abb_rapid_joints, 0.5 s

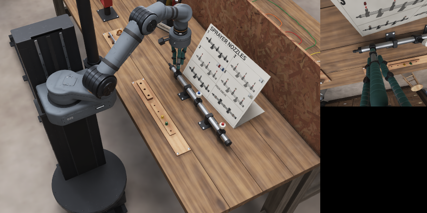R joints -51 -57 49 70 -20 72 -33, 16 559 129, 0 -1 -100, 86 52 0, 25. Torso joints 790. Base. Camera 1163 -137 1426, -56 29 -77, 46 89 0
MoveAbsJ [-51.1,-56.9,49.4,69.5,-20.0,72.4,-33.4], vmax, fine, tool0;
g_MoveTo 25.1;
Set_torso [789.6];
Set_base [0.0,0.0,0.0];

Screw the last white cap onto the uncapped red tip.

MoveAbsJ [-50.7,-57.3,50.3,69.7,-19.5,71.1,-32.9], vmax, fine, tool0;
g_MoveTo 18.9;
